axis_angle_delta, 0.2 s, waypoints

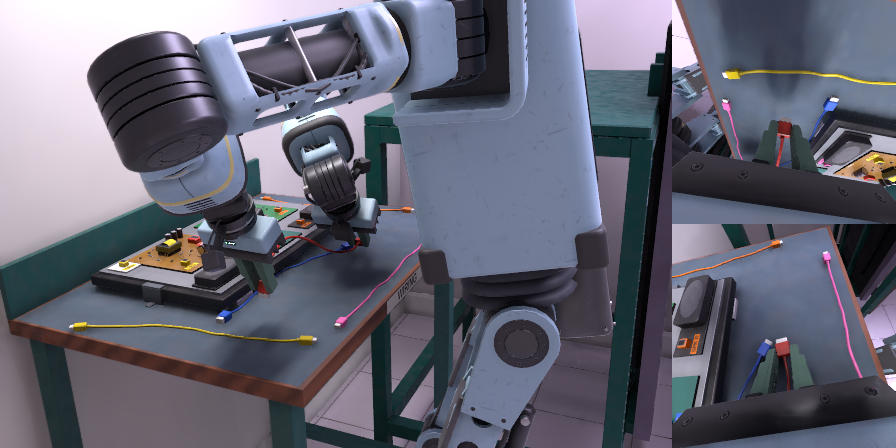R 221 -138 854, -3 -67 -74, -100 7 -2, 18. L 290 168 893, -8 -42 -90, 98 -21 0, 18. Base. Camera -98 1046 1307, 28 -90 -32, -96 -28 -4

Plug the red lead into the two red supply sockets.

right position: 1.7 -0.3 4.1; rotation: 0.99 -0.06 -0.10 8.1; gripper: 0.0
left position: 2.3 -2.4 2.9; rotation: -0.92 0.37 -0.14 0.3; gripper: 0.0
